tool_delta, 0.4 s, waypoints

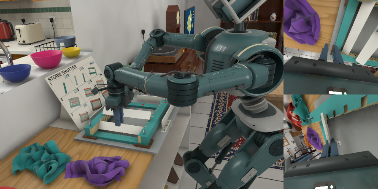R -141 528 1049, -34 70 -62, 24 71 67, 4. L -116 478 866, -1 100 0, 34 0 94, 18. Base. Camera 616, -2 39 92, 100 5 0

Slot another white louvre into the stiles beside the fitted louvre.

R500500505501500500496 L500500500 B500500500
